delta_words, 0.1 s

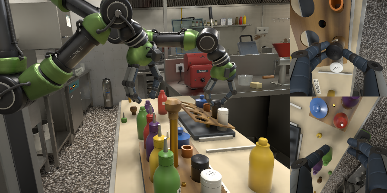R -9 132 573, 0 100 0, -82 0 -57, 38, tips 0 -28 145, 12 27 147, -12 26 146. L 269 213 757, -10 99 6, 100 10 -1, 24, tips 0 14 141, 12 -27 147, -12 -27 147. Base. Camera 1238, -1 23 97, 100 5 0

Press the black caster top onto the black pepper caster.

R right 1 tipaway 0t500500500i500500500m500500501 L up 19 away 1 tipaway 0 close 15t500471484i500537484m500538484 B500500500
